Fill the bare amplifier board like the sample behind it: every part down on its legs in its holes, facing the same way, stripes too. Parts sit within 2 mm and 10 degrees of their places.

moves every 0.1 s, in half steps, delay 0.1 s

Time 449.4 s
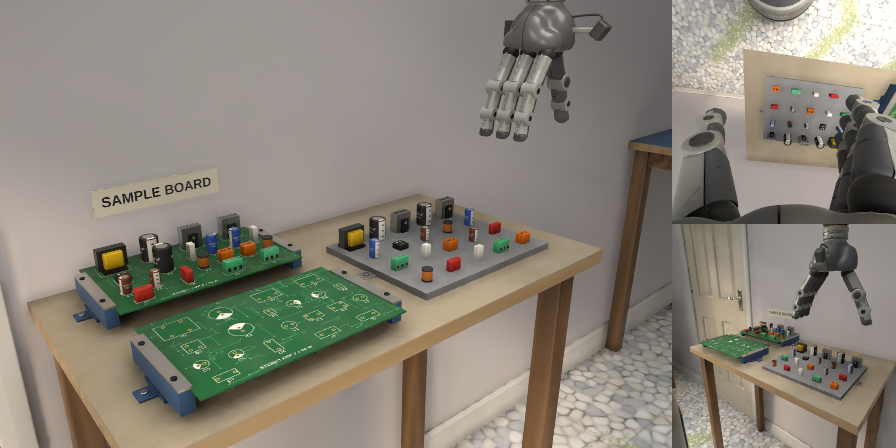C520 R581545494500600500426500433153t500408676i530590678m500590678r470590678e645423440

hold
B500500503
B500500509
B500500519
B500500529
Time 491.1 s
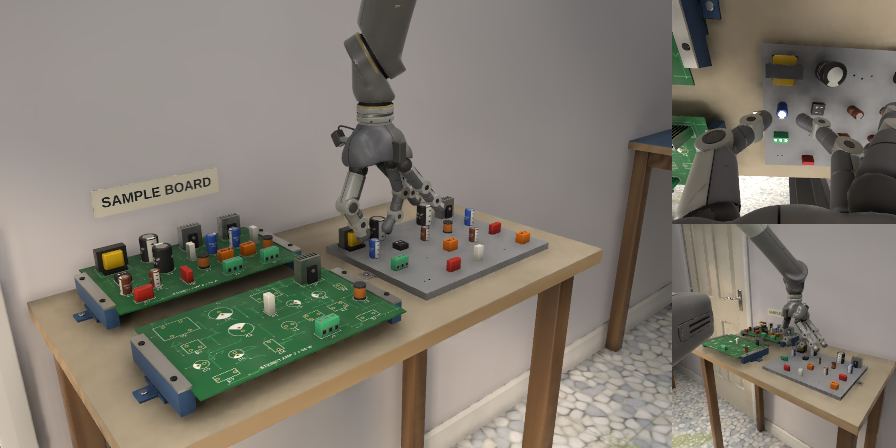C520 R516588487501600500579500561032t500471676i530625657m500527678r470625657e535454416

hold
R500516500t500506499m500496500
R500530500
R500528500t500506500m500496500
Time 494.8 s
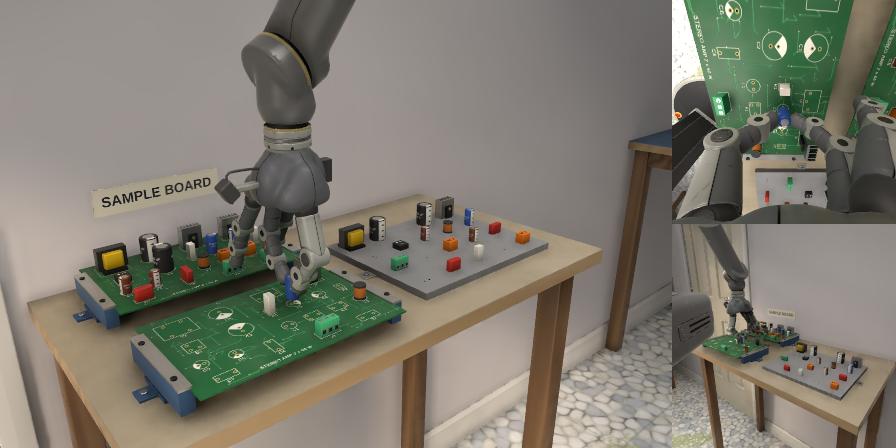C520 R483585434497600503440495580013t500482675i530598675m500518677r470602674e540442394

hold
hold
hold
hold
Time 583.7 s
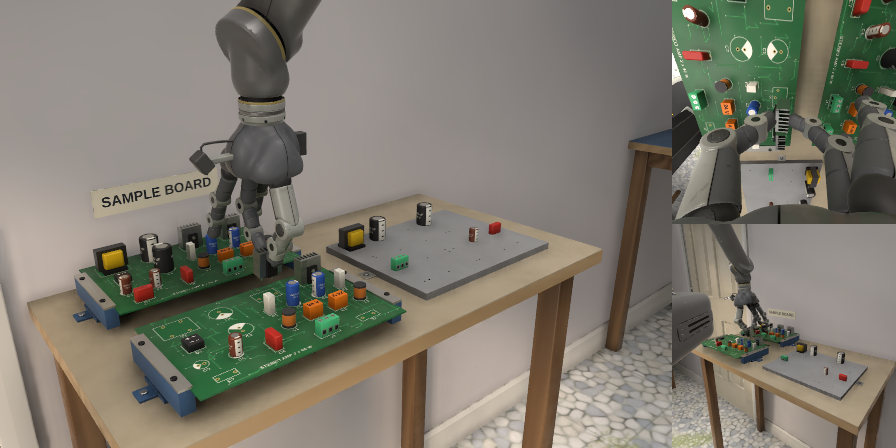C520 R474580442497600506439494579014t500478675i530600674m500515677r470594677e539444401

hold
R501502502
hold
hold
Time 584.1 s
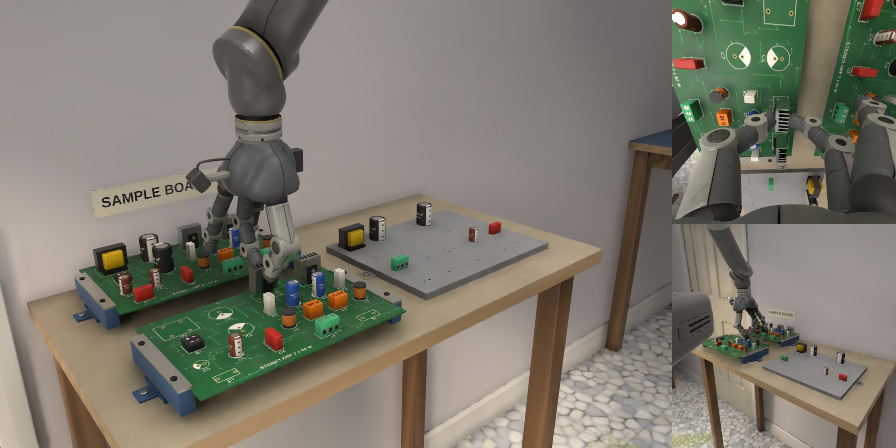C520 R473583441496600505439493579014t500478675i530600674m500515677r470594677e537446402

hold
R500500502495500497500
R497502503491500494500
R497502505493500494500t500508497i500499500m500491497
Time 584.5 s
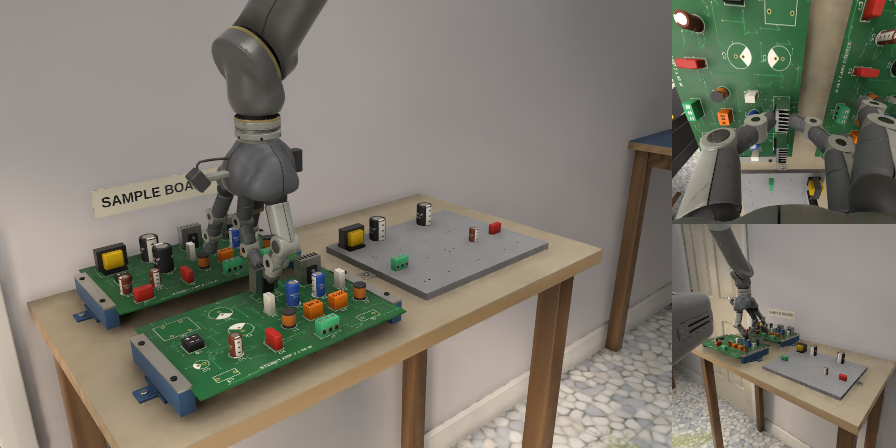C520 R473583441498600503439496579014t500478675i530600674m500515677r470594677e537446403

R500502502
R500504498
R500506498i500497501
R500508500
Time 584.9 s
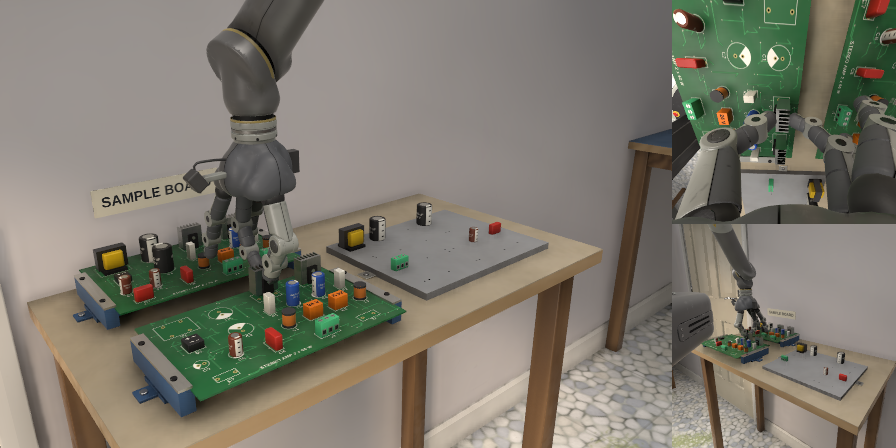C520 R473584442499600501439499579014t500479675i530599675m500515677r470594677e536448405

R502510500i500496501
hold
R500500500 B500500500
hold
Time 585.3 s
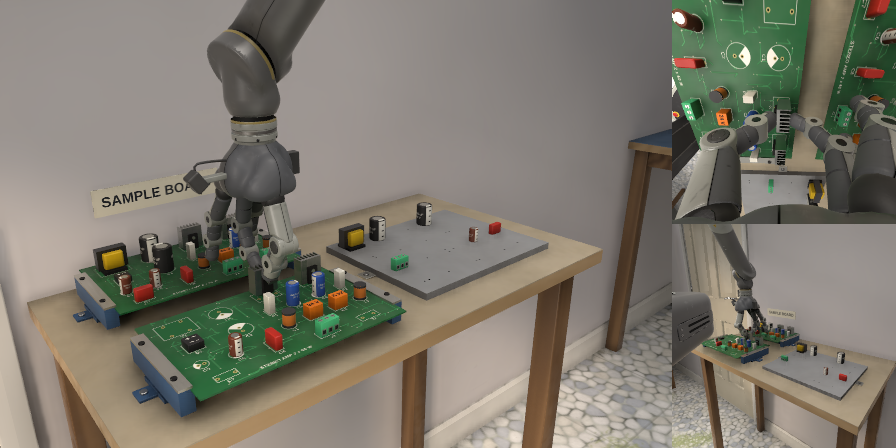C520 R473584442499600501439499579014t500479674i530594676m500516677r470594677e536449405

hold
hold
hold
hold
R500498498
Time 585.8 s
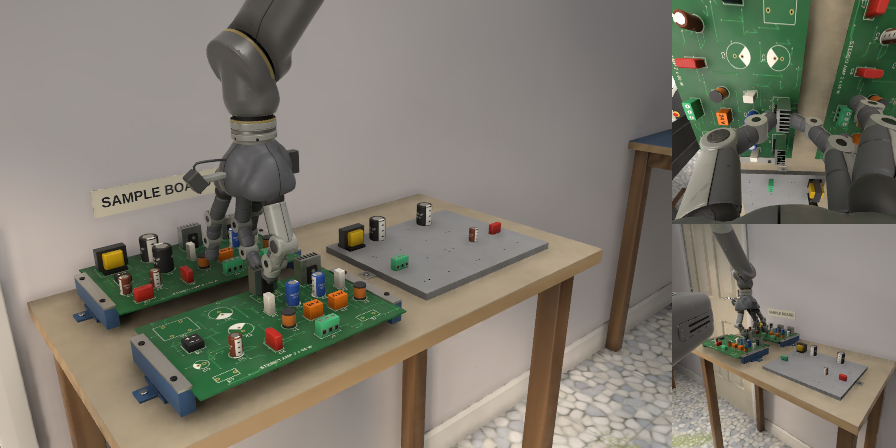C520 R472584442499600501439499579014t500479675i530594676m500516677r470594677e536448405

R500496498
R500496500
hold
R500498500
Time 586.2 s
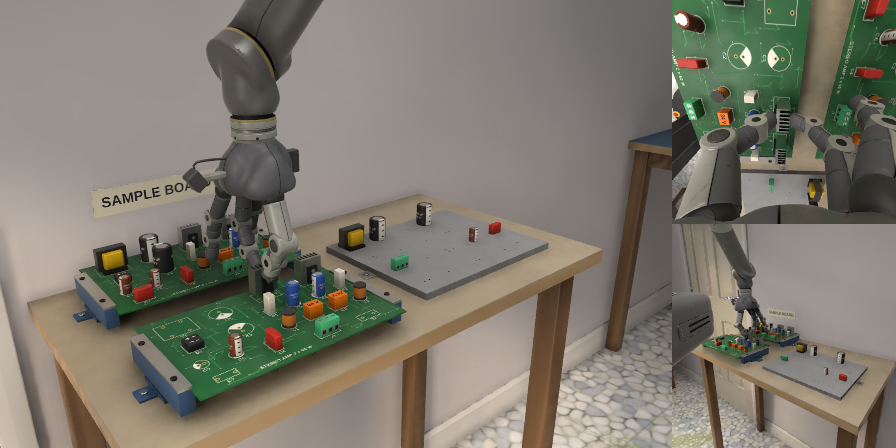C520 R473584442499600501439499579014t500479675i530594676m500516677r470594677e536448404

R500498500
hold
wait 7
R502500500497502497500
R502500500495502495500
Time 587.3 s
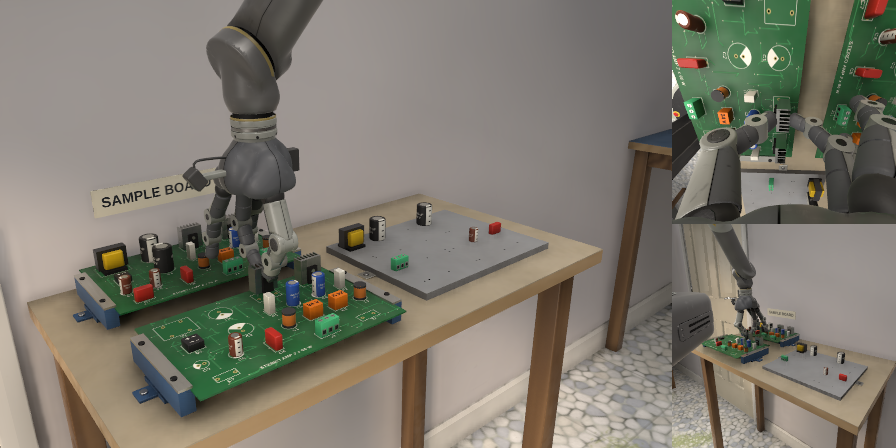C520 R473583442500600500439500579014t500479675i530594676m500516677r470594677e536448404

R500502502497500497500
R500504500
R500504500
R500506500
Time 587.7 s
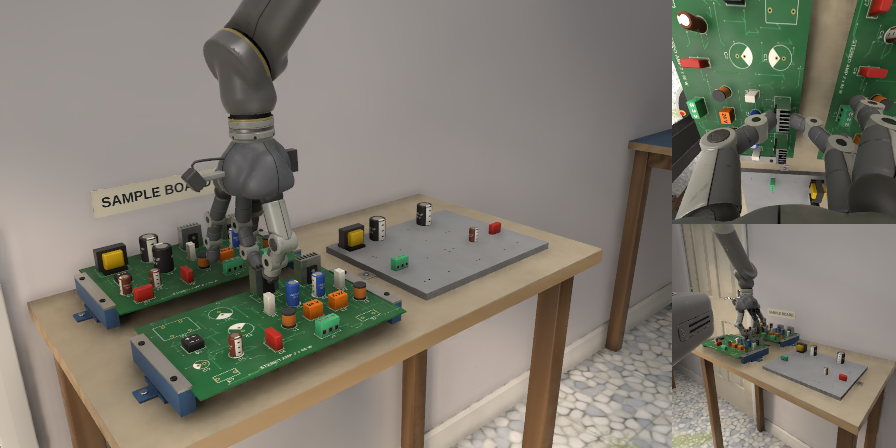C520 R473584442502600498439502580014t500479675i530594676m500516677r470594677e536449406

R500508500
R500506500
hold
hold
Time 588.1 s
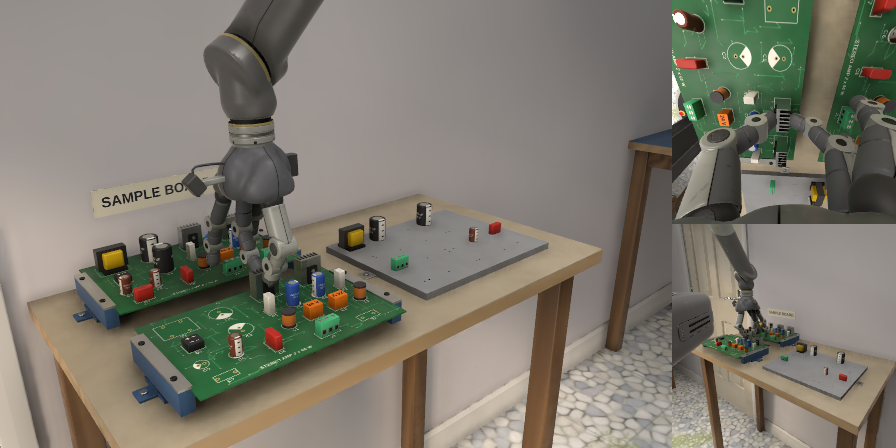C520 R473586442502600498439502580014t500479675i530594676m500516677r470594677e535450406

R500502500t500505498m500491497
Rt500502499m500497499
Rt500499500m500501500
R502502500t500498500m500502500
Rt500497500m500503500
hold
Ri500502499m500502500r500502499
hold
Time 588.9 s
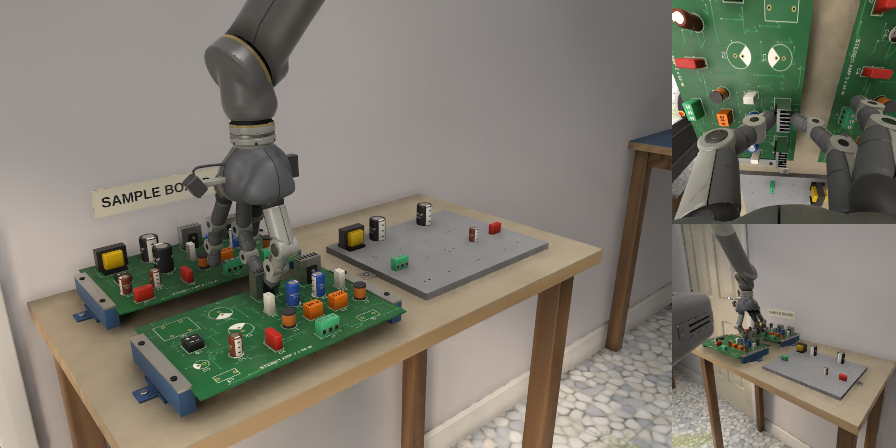C520 R473586442502600498439502580020t500476675i530594676m500519678r470594677e535450406

R500498500i500508496m500502500r500509496
R500490500i500518490m500502500r500517491
R503478503t500500501i500518490m500502500r500517490
R521466515i500520487m500502500r500515490
R544464531t500499501i500514490r500512491
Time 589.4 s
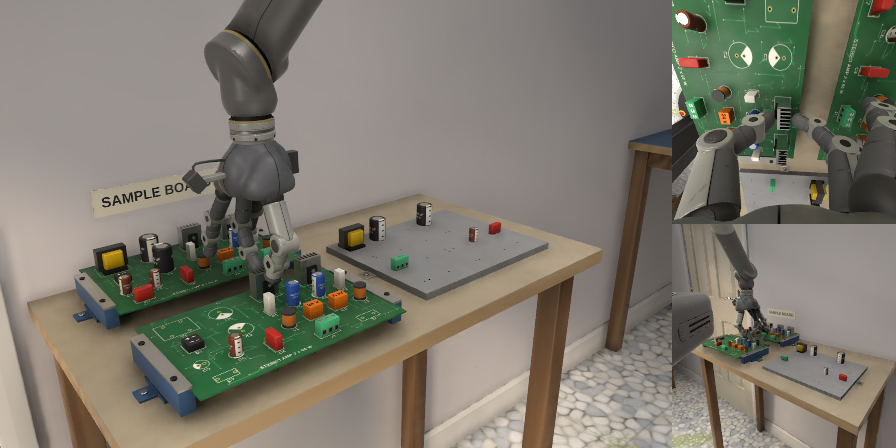C520 R473584442501600498439502580023t500475675i530609668m500521678r470609669e536449406

R571476549r500511491
R590490564i500505496r500508493
R599498570
R601500571500500500500
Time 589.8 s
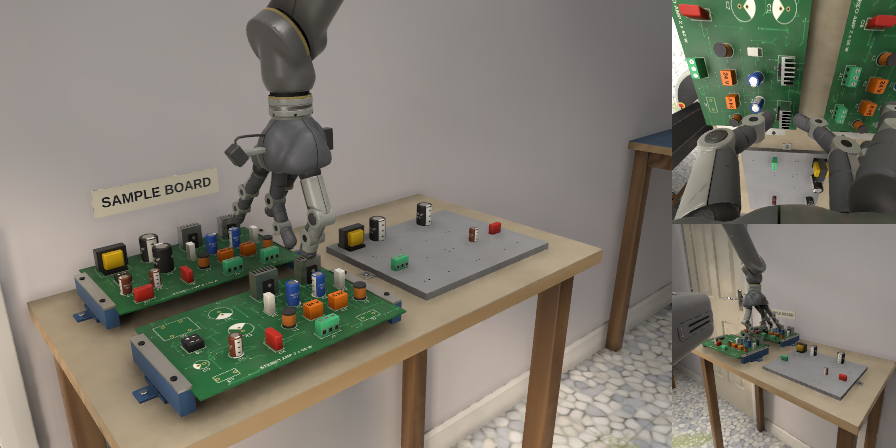C520 R488578452501600498439502579025t500475676i530623658m500523678r470622659e544440411

R602500571
R602500571
R601500571
R601500571
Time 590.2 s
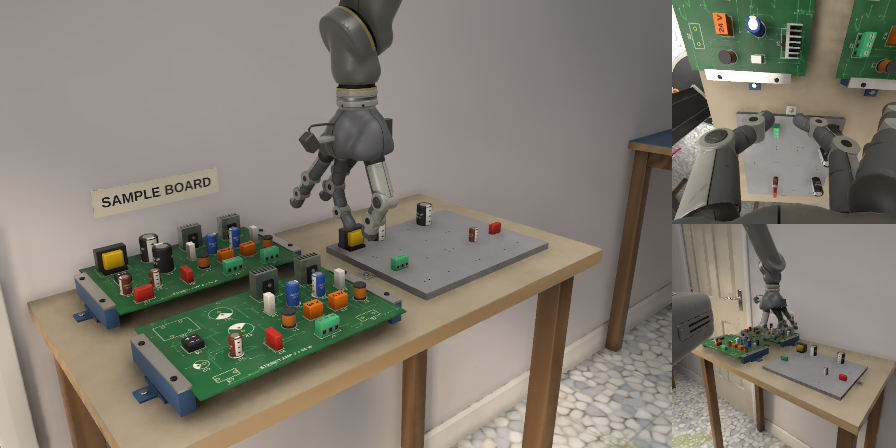C520 R510578468501600498439502579025t500475676i530624657m500523678r470624657e553434422

R601500571502500500500
R601500571
R601500571
R600500573
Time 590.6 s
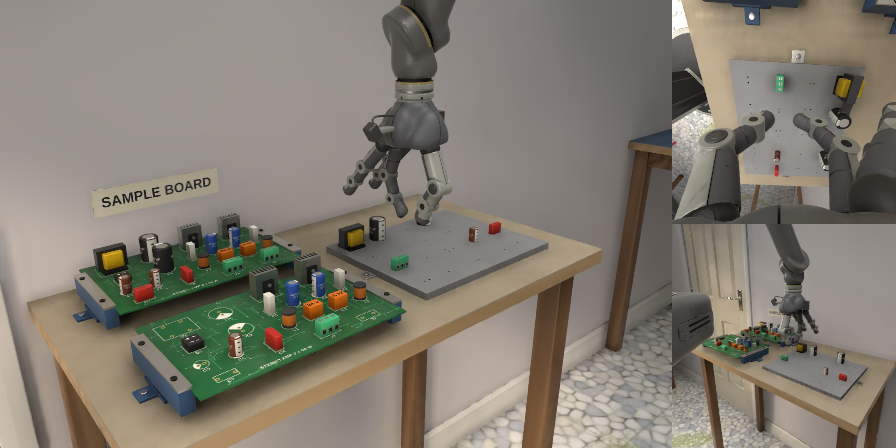C520 R533579484500600499439501579025t500475676i530624657m500523678r470624657e563431433

R601500571
R601502571
R601514571
R597528568502500500500
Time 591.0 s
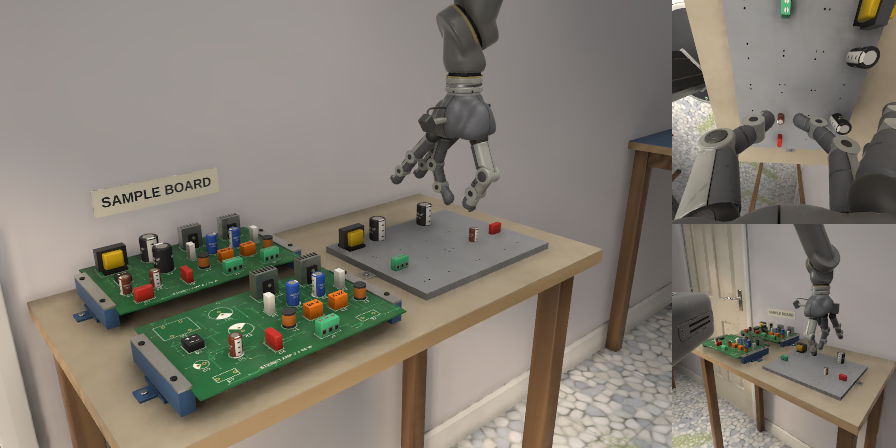C520 R555579500500600499439501579025t500475676i530624657m500523678r470624657e573431444

R581544556
R560554541
R530542521
R508524508
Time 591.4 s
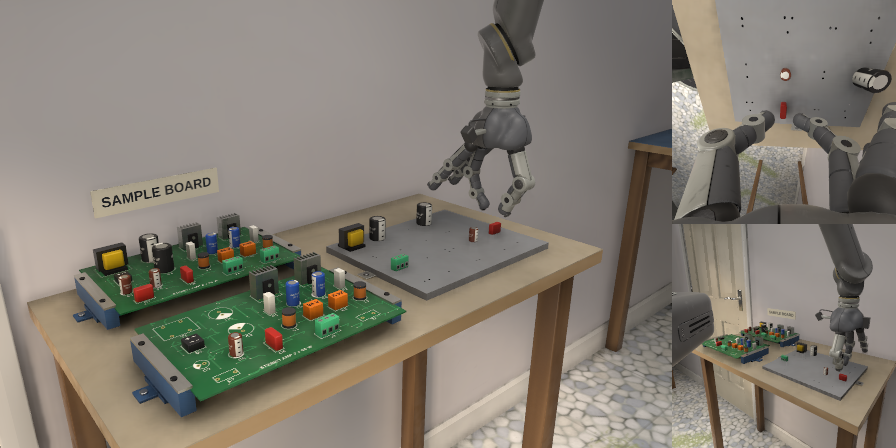C520 R574588512500600499439500579025t500475676i530624657m500523678r470624657e581438457

hold
R500502500
hold
hold
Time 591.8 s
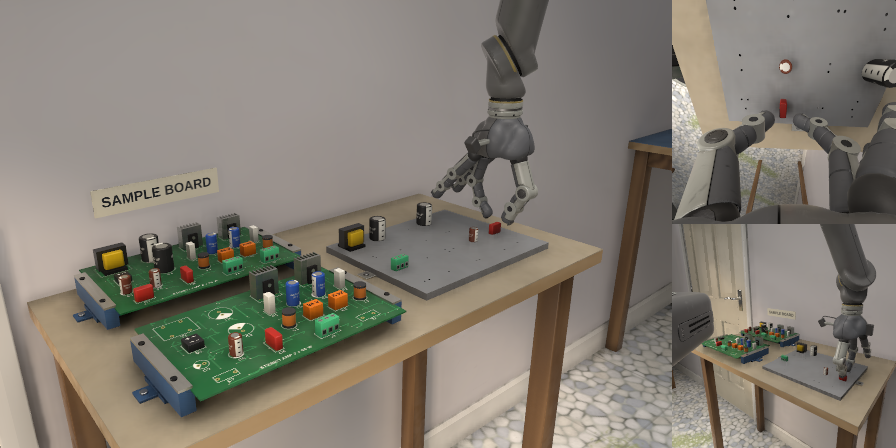C520 R575591514500600500439500579025t500475676i530624657m500523678r470624657e581440459

R500512498t500504500m500497500
R500524498t500505500m500496500
R500524500
R500514500t500505500m500496500
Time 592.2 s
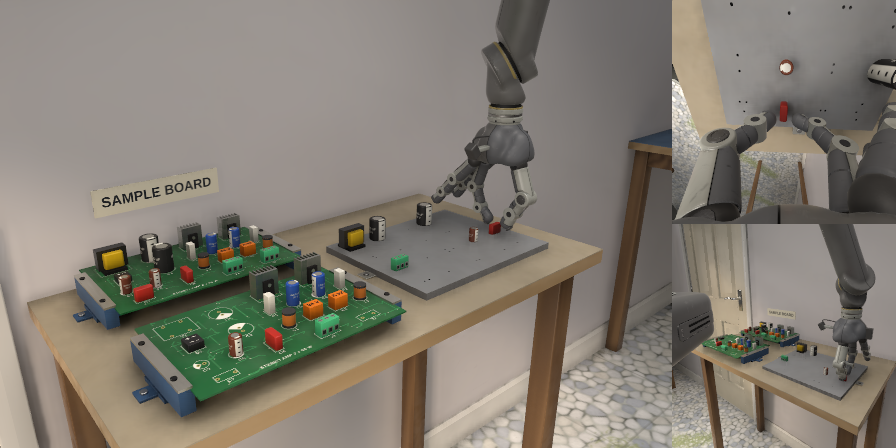C520 R575594513500600500439500579019t500478676i530624657m500520678r470624657e581441461

R500506500t500505500m500496500
Rt500505500m500496500
Rt500505500m500496500
Rt500505500m500496500
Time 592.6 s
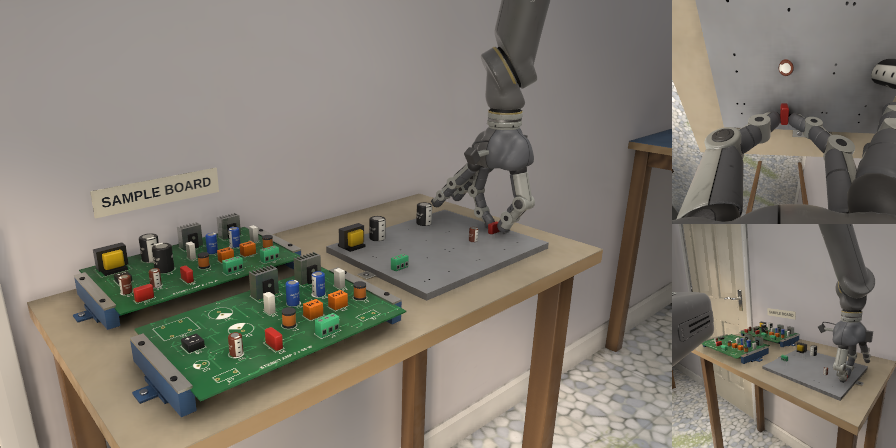C520 R575596514500600500439500579010t500483676i530624657m500516678r470624657e581443462

Rt500501500m500499500
Rt500503499i500498502m500494498r500498502
R500498498t500506497i500493506m500489495r500494505
R499486498t500508496m500487494r500493506
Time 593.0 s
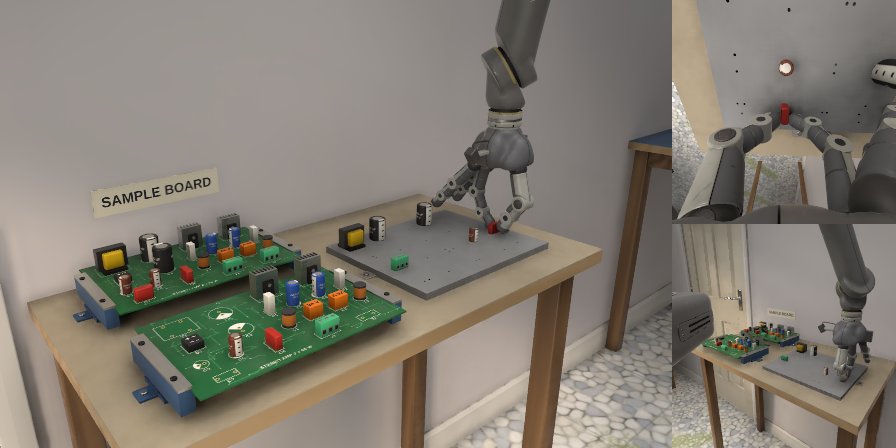C520 R575596514500600500439500579008t500484676i530624658m500515678r470624658e581443462

R495470495i500492506m500488495r500492506
R480440479t500508497i500492506m500487495r500492506
R461418456i500492506r500492506
R438422430i500492505r500492505
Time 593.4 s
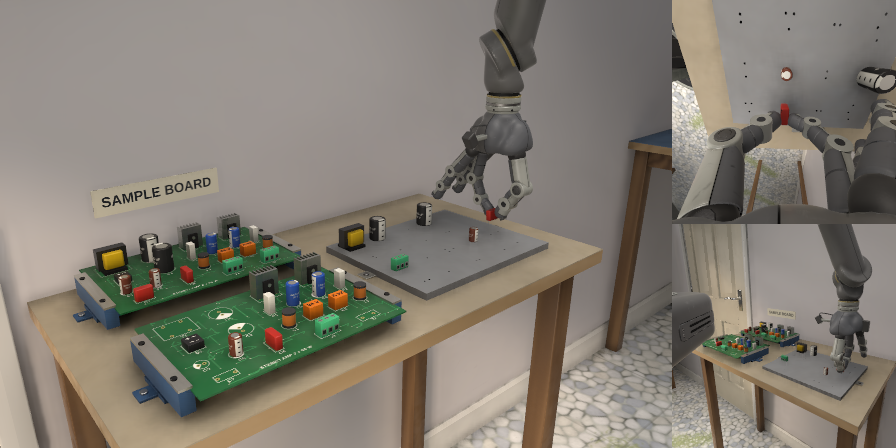C520 R572586510500600500439500579006t500485675i530614666m500514677r470614665e581437457

R422442410i500492505r500492505
R414470404i500492505r500492505
R414492404i500492505r500492505
R414500402i500493504r500492505
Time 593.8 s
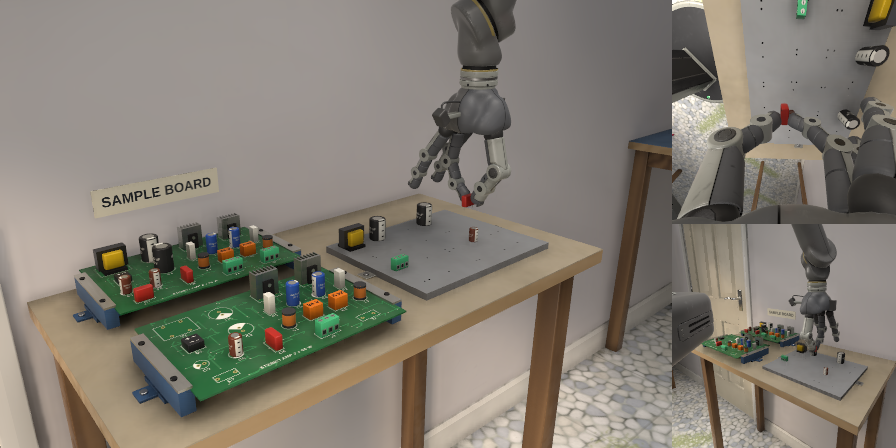C520 R555575491500600501439499579006t500485676i530605672m500514677r470605671e576426439

R414500402i500496502r500493504
R414500404
R414500404i500498501
R414500402
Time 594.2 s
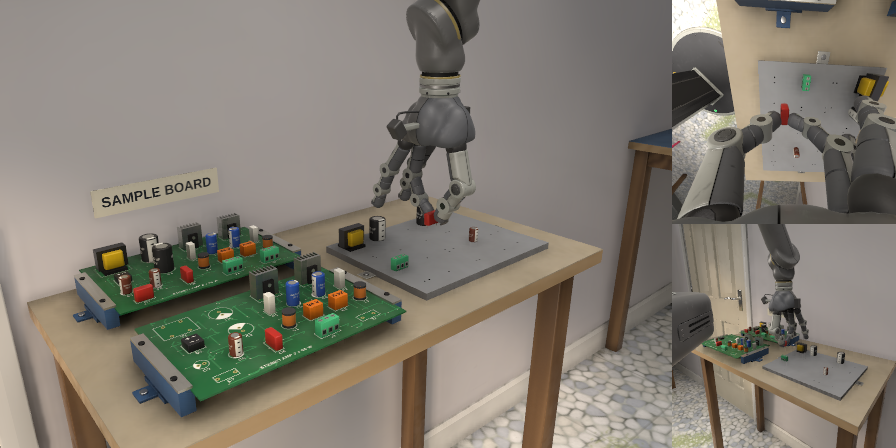C520 R535575469500600500439500579006t500485676i530599675m500514677r470598676e567424425

R414500402
R416500404
R415500406e464512436
R416500404e464514434
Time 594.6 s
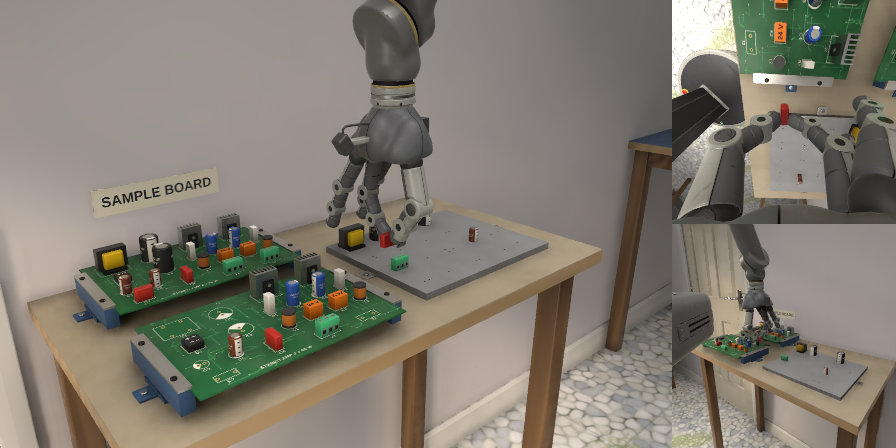C520 R516575447500600500439500579006t500485676i530598675m500514677r470597676e560425412

R414500402e469516441
R414500404
R415500406
R416500404
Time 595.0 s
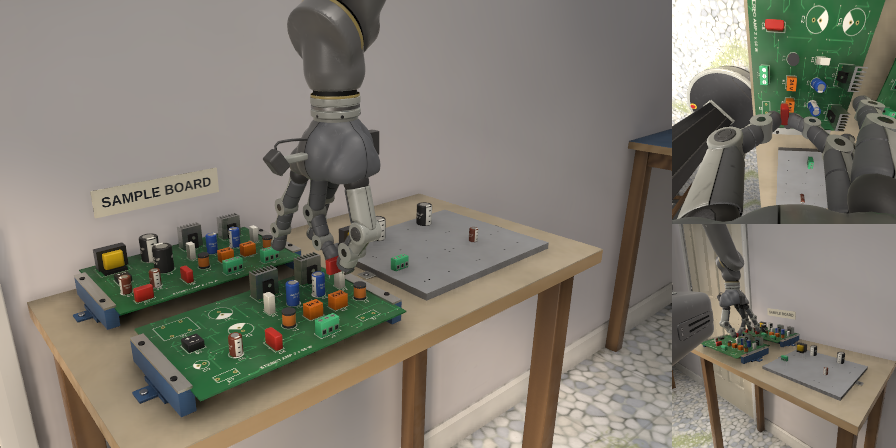C520 R497576426500600500439500579006t500485676i530598675m500514677r470597676e552429397

R416502404
R416510404
R419524407
R430542422
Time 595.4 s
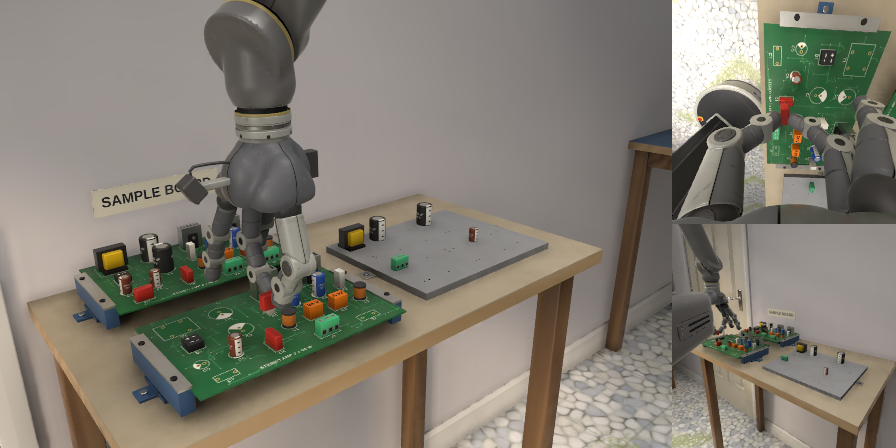C520 R478577404501600500439500579006t500485676i530598675m500514677r470597676e545436385

R446554440
R470544468
R490526489
hold
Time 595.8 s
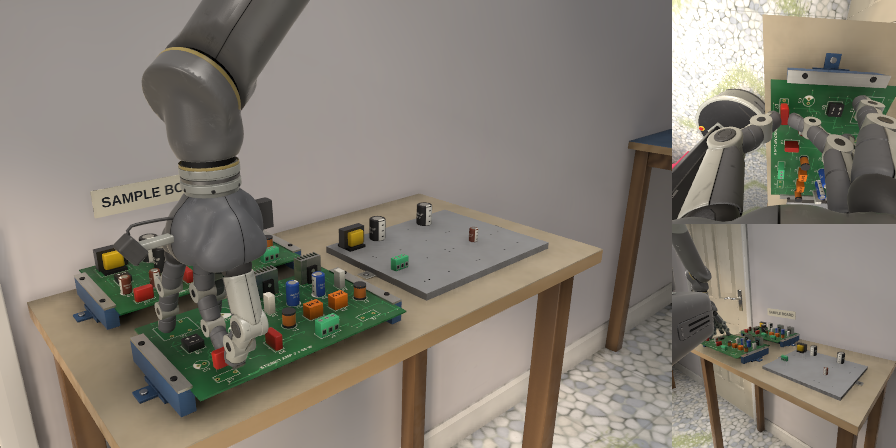C520 R468587393501600500439500579006t500485676i530598675m500514677r470597676e537448378

hold
hold
hold
R502502500503500503500
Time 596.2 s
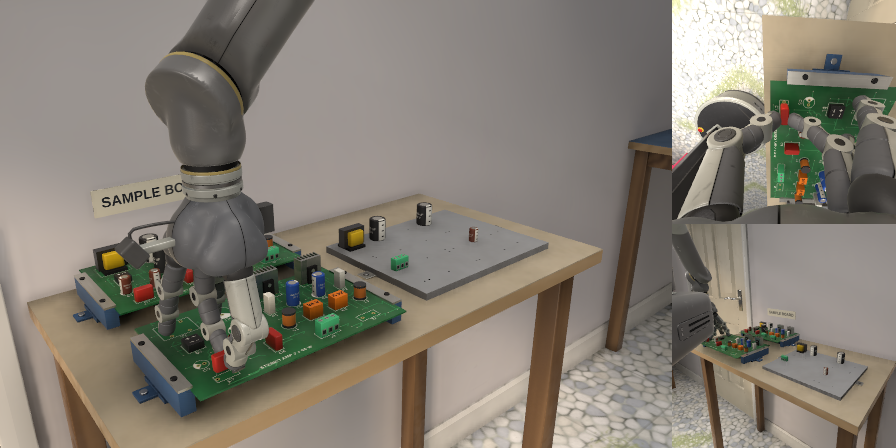C520 R468588393500600500439500579006t500485676i530598675m500514677r470597676e536448378

R503502497509502506500
R503502495510502509500
hold
R500502502
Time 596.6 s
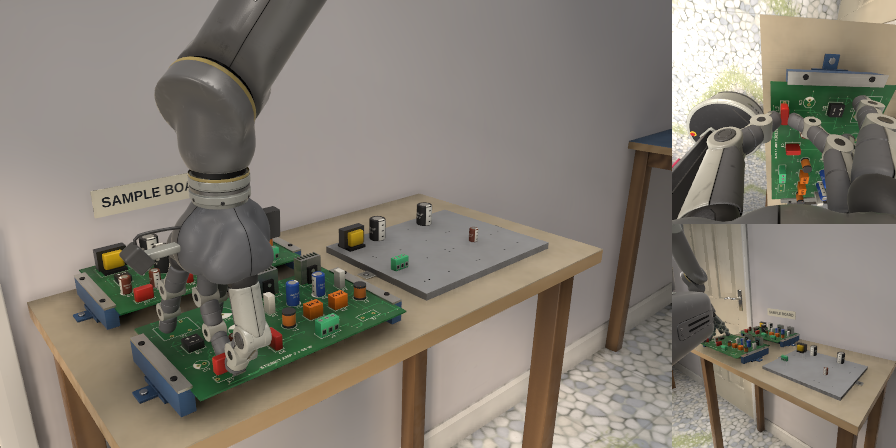C520 R469588392496600505440493580006t500485676i530598675m500514677r470597676e538447374

R500506502
R500508500
R500508498
R500506500
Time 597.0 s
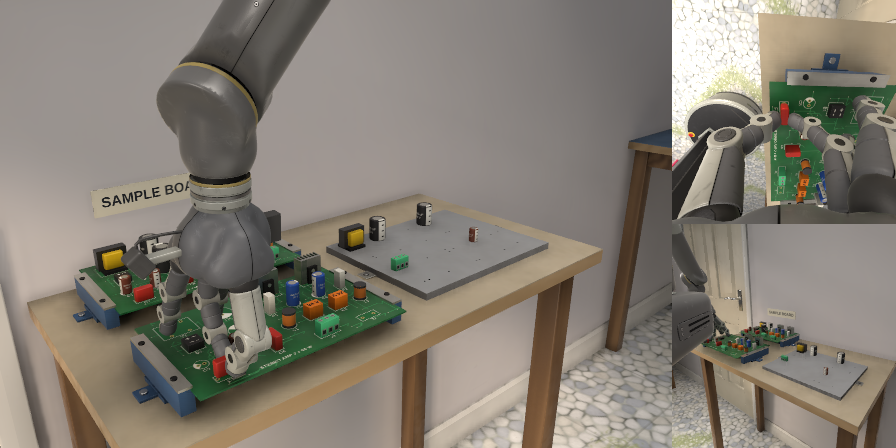C520 R468589392495600505440493580006t500485676i530598675m500514677r470597676e537448374

hold
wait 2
Rt500504498m500494498
R500502500t500501500m500499500
Rt500498500m500501500
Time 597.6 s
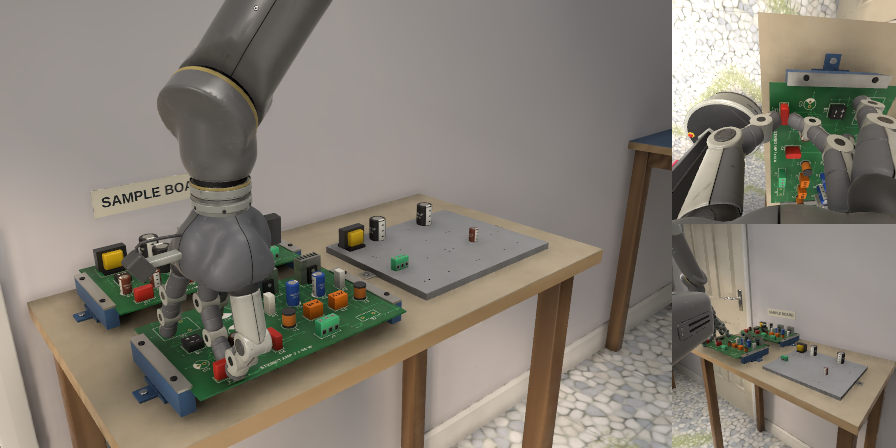C520 R468590392495600505440493580006t500485676i530598675m500514677r470597676e537448374

Rt500497500m500503500
Rt500496500m500504500
Rt500490500i500508496m500508500r500508496
Rt500488500i500515491m500508500r500516491
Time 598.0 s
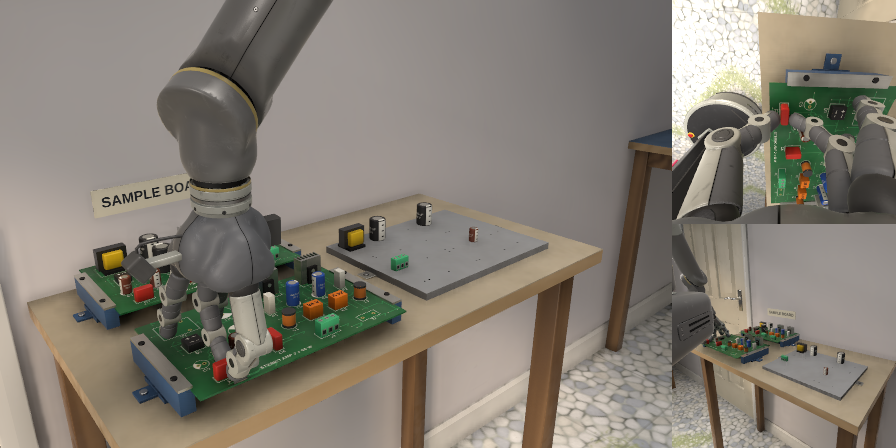C520 R468590392495600505440493580013t500482675i530598675m500518678r470597676e537449374

Rt500487500i500520487r500520487
Rt500494500i500517488r500516488
R502498500t500499500i500512491r500510492
R502486500i500507494r500508493
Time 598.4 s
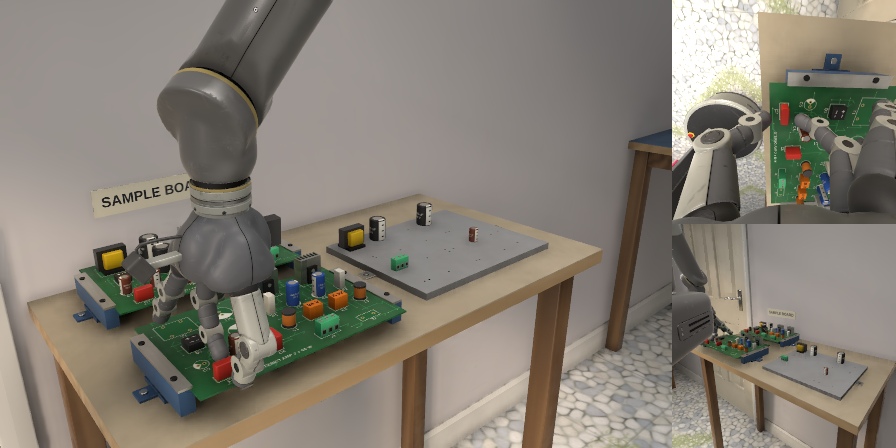C520 R468590392496600505440493580031t500471676i530619662m500525678r470614666e537449374

R503470505i500504496r500508493
R519448523500496500500i500503497r500509492
R537432544500490498500i500504496r500509492
R557446571499486498500
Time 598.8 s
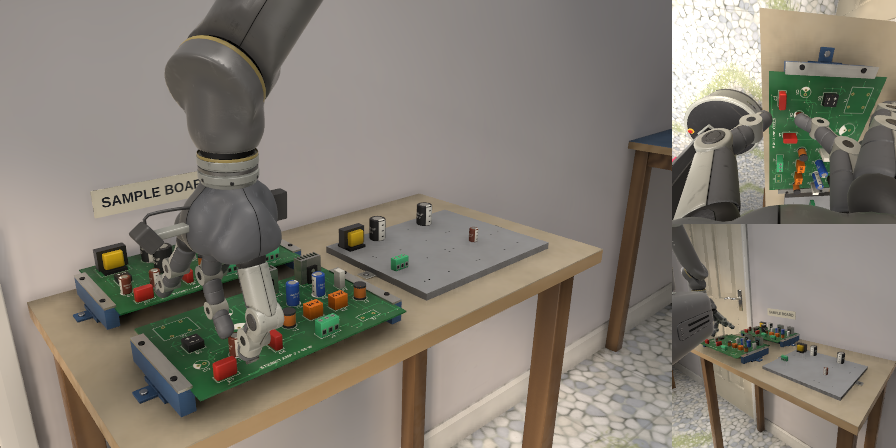C520 R471582396495600506438493578030t500472676i530621661m500525678r470620661e540443375

R575474592499482498500r500504496
R582492597499480498500
R582498597499480498500r500502498
R582500597499480498500r500502498
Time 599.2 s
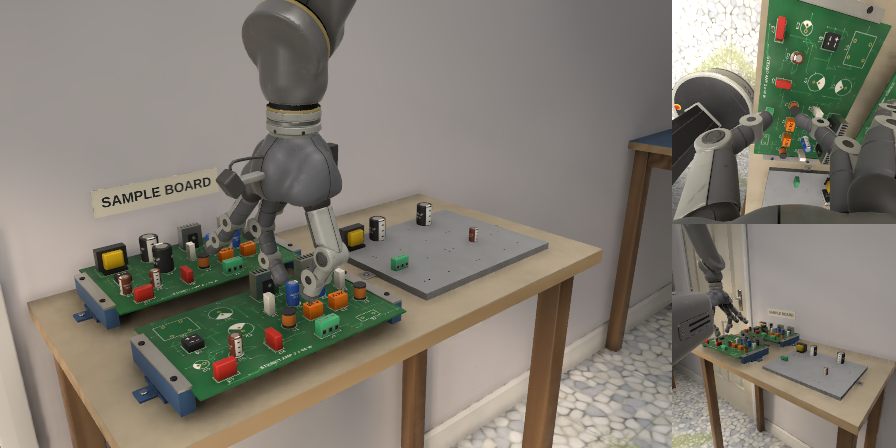C520 R488576415495600504427494568030t500472676i530621660m500525678r470622660e549432388

R582500599499480498500r500503497
R582500599499482498500r500504496
R582500599499482498500
R582500597499480498500
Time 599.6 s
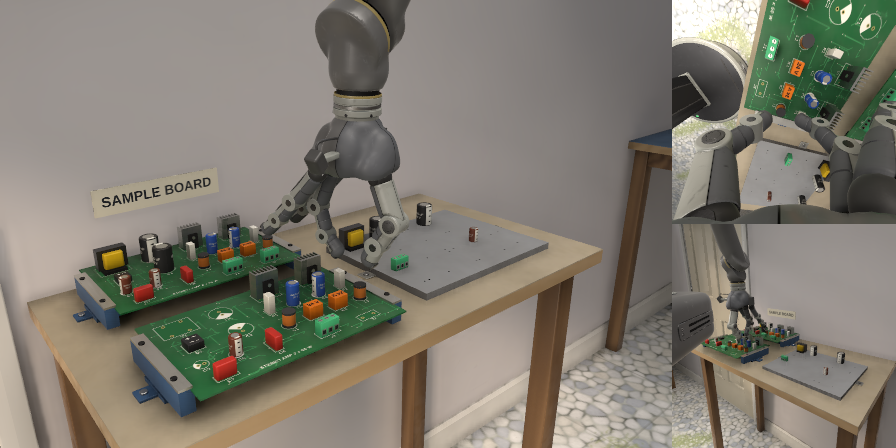C520 R506576437496600502418495557030t500472676i530621660m500525678r470621660e556426405

R582500597499480496500r500503497
R582498599500480498500
R582500597500480498500
R582500597500480498500
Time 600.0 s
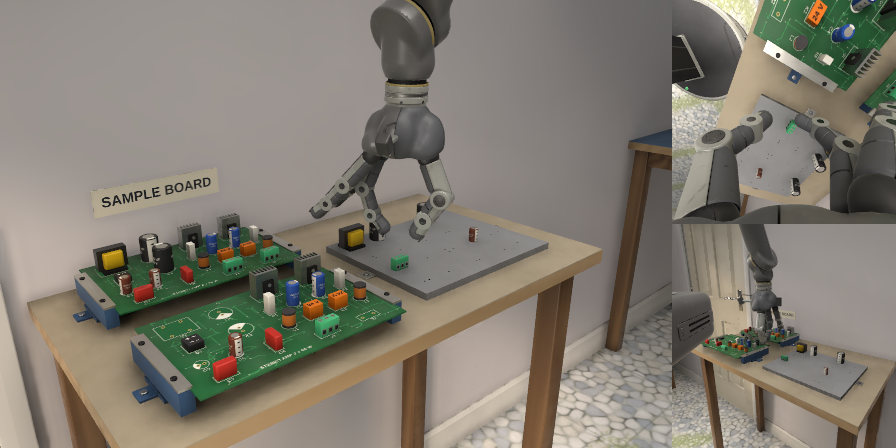C520 R525576459497600501410497543030t500472676i530621660m500525678r470621661e565424421

R582500599500480498500r500503497
R582500597499482498500
R582502597499482496500
R580516597501480496500r500503497
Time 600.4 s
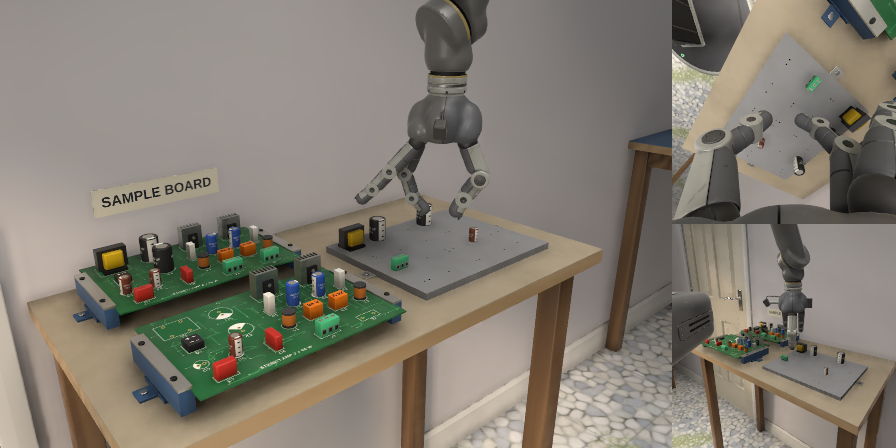C520 R543576481498600500404498529030t500472676i530621660m500525678r470619662e575424435

R577530594500480498500
R568548580500484498500r500503497
R551558561502488499500r500506494
R525546533
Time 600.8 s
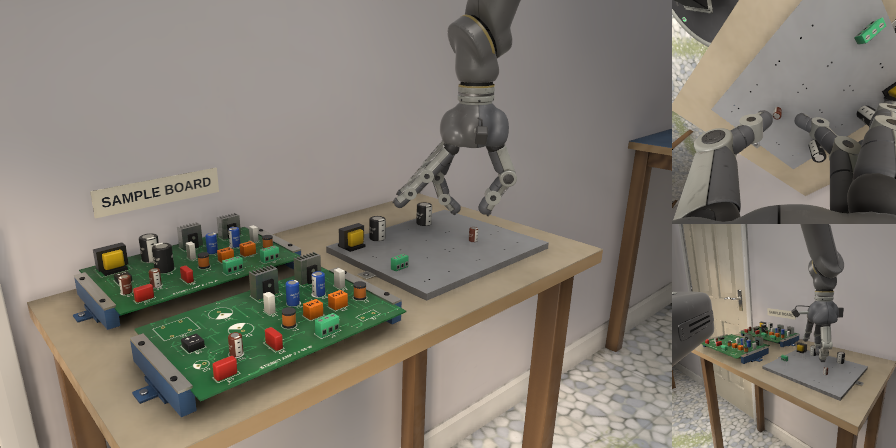C520 R559584500500600499401500515030t500472676i530621660m500525678r470618663e582431450

R508526510502498500500
hold
R500502498
hold
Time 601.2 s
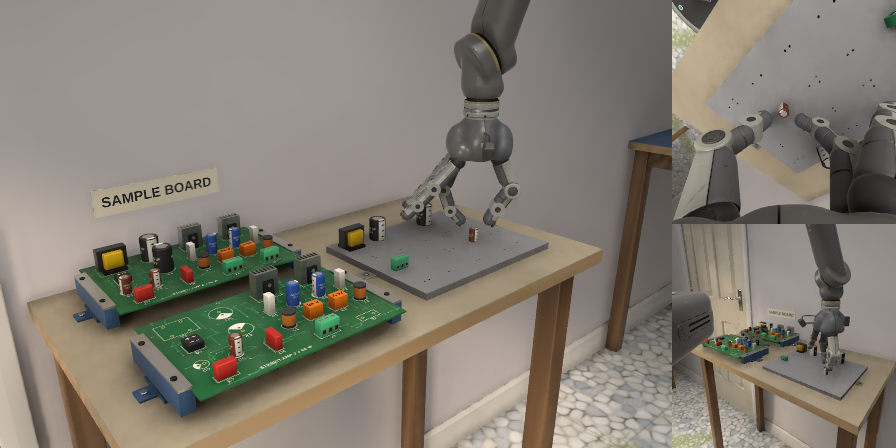C520 R561589503500600500401500513030t500472676i530621660m500525678r470619662e583436456

hold
hold
hold
R500514500t500504500i500504497m500496500
R500528500
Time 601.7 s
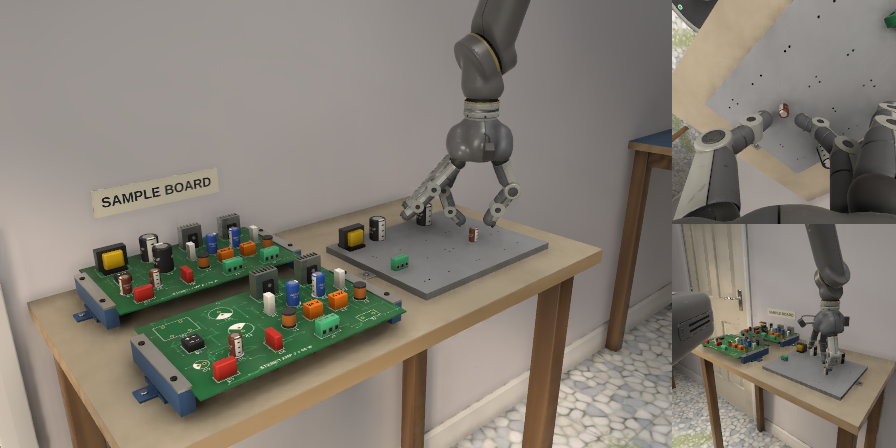C520 R561590503500600500401500513030t500472676i530621660m500525678r470619662e583436456

R500526500t500504500m500496500
R498514500t500504500m500496500
Rt500504500m500496500
Rt500504500m500496500
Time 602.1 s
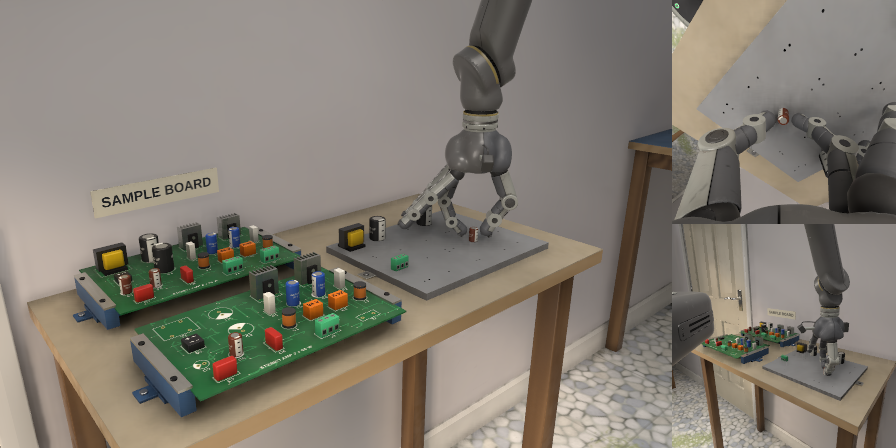C520 R561595503500600500401500513021t500477676i530625657m500520678r470619662e581439459

R502500500t500504500m500496500
Rt500504500m500496500
Rt500504500m500496500
Rt500501500i500499500m500497499
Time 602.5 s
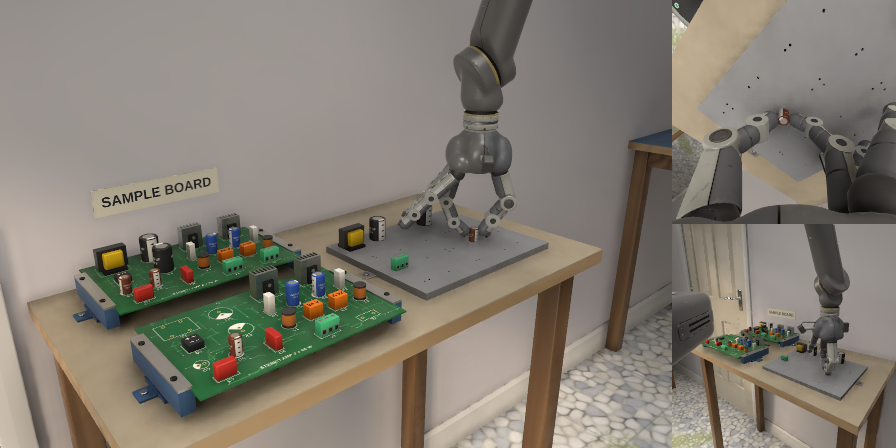C520 R561595503500600500401500513014t500480676i530625657m500517678r470619662e581439459

R498498500t500504498i500495504m500492497r500503497
R498488500t500507497i500493506m500487495r500499501
R495470495500502500500i500492506m500488495r500495504
R481440477500510500500t500508497i500492506m500487495r500494504
